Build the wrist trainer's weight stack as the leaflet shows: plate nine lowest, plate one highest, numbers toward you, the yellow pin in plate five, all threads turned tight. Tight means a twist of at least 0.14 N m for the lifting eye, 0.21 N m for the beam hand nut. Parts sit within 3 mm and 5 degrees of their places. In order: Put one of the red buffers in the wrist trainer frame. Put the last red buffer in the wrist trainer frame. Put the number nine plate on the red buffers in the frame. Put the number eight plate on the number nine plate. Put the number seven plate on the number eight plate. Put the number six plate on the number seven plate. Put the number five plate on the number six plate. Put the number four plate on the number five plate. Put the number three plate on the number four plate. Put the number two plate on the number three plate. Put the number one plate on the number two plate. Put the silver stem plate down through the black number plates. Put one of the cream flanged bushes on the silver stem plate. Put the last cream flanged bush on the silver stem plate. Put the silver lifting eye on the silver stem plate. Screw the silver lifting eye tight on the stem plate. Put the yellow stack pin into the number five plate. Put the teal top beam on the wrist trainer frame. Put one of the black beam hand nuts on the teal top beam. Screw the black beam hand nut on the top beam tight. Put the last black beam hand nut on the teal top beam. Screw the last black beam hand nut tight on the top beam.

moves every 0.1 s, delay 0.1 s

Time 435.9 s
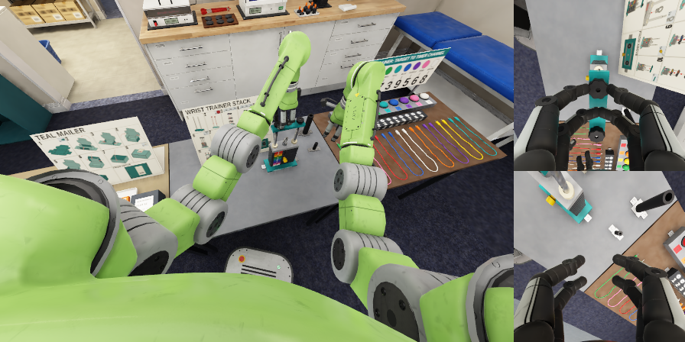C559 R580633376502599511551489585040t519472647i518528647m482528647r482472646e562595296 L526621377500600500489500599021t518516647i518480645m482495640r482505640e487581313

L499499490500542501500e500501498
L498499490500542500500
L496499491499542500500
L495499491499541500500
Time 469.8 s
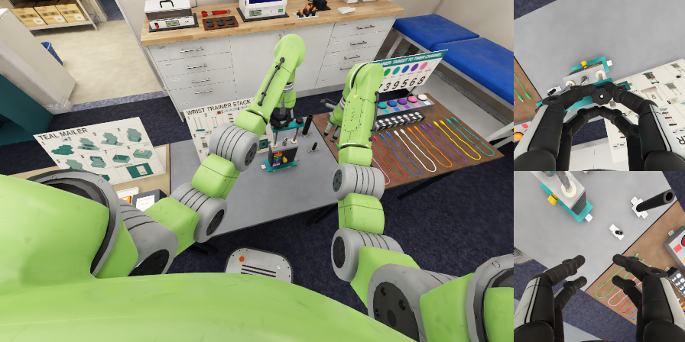C559 R580633377502599512551489585040t519472647i518528647m482528647r482472646e563597300 L523622381499600499402499518010t522514646i518488645m482496643r482506643e487581318

L505498506501537499500t495490496i500515494m500507497r500493497e503498503
L506498507501526499500t495495497i500510496m500504498r500496498e503499503
L506498508501518500500t495500499i500506498m500501500r500499500e503499503
L502502504500499500500t495503501i500503499m500498501r500502501
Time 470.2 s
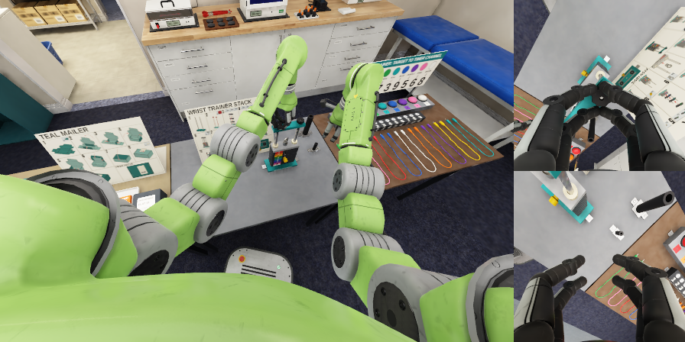C559 R580633378502599512551489585040t519472647i518528647m482528647r482472646e564597300 L525622380500600499422500563001t523506644i518489645m482495643r482507643e489581318

hold
L503502505499496500500t496501501i500506499m500502500r500497500
hold
hold
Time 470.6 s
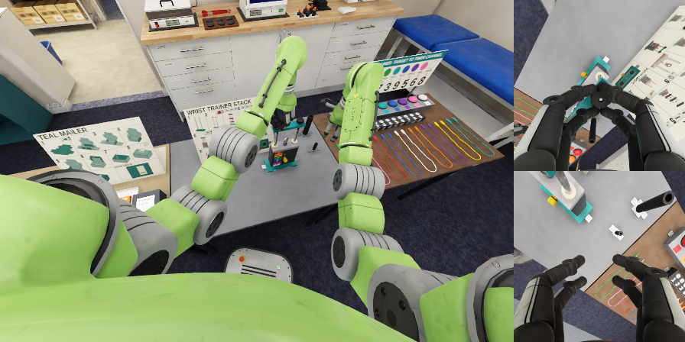C559 R580633377502599512551489585040t519472647i518528647m482528647r482472646e564597300 L524622379499600499422500562001t522507644i518489645m482493644r482508644e488580316

Lt498502500i500498499m500496502r500504502
Lt500515500i500492499m500490501r500511501
Lt499511498m500490501
L504500505t498511497i500493498m500490501r500510501
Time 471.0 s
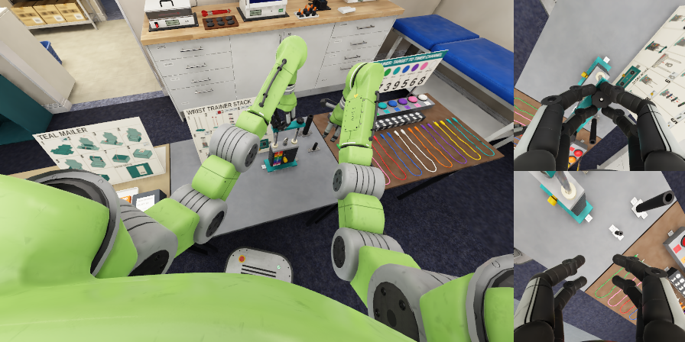C559 R580633377502599512551489585040t519472647i518528647m482528647r482472646e564597299 L524623379499600498422500562008t523510642i518486644m482488646r482513646e488580316

Lt496514499i500490500m500489501r500512501
Lt496516499i500488501m500488501r500512501
R499498497 Lt497522501i500486502m500488501r500512501
Lt501511503i500487501m500488500r500509500
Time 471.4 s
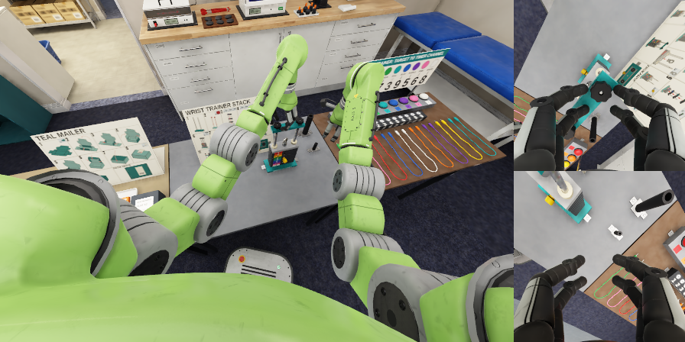C560 R580634376502599511551489585040t519472647i518528647m482528647r482472646e562597297 L524623379499600498422500562047t519534642i518472645m482474647r482529647e487580314

Lt503499503i500493500m500488500
Lt502493502m500490499
Lt500496502i500500501m500497500
Lt498499501i500501501m500502500
